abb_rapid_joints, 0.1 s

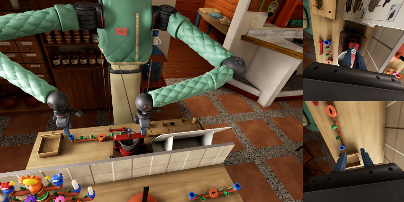R joints 85 71 -114 125 -109 68 -31, 560 -373 212, 0 0 -100, 100 0 0, 43. L joints 78 32 -102 113 73 -78 -6, 633 17 226, 1 0 -100, 100 0 1, 14. Torso joints 889. Base. Camera 1236 -127 975, -73 21 -65, 21 97 9
T_ROB_R: MoveAbsJ [85.1,70.7,-114.1,124.8,-109.1,67.6,-31.4], vmax, fine, tool0;
T_ROB_R: g_MoveTo 42.9;
T_ROB_L: MoveAbsJ [78.4,32.1,-101.8,113.4,72.8,-77.6,-6.0], vmax, fine, tool0;
T_ROB_L: g_MoveTo 14.3;
Set_torso [888.7];
Set_base [0.0,0.0,0.0];

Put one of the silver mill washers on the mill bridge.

T_ROB_L: MoveAbsJ [78.1,32.0,-101.9,113.2,72.4,-77.4,-5.9], vmax, fine, tool0;
T_ROB_L: g_MoveTo 9.1;
